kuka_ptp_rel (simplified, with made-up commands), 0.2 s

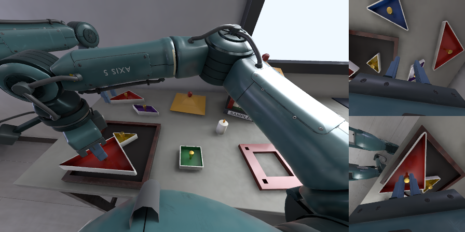R joints 108 -11 -89 87 -72 88 152, 308 152 906, 0 0 -100, 80 60 0, 14. L joints 115 26 -112 70 115 -87 110, 559 173 927, 1 -1 -100, 95 -32 1, 38. Torso joints 251. Base. Head -10 42. Camera 112 -14 1185, 73 -13 -67, -17 -99 0

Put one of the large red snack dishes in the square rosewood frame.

R: PTP_REL {A1 -0.29, A2 0.11, A3 -0.44, A4 -0.04, A5 -0.25, A6 -0.34, A7 0.24}
R: GRIP(0.4)
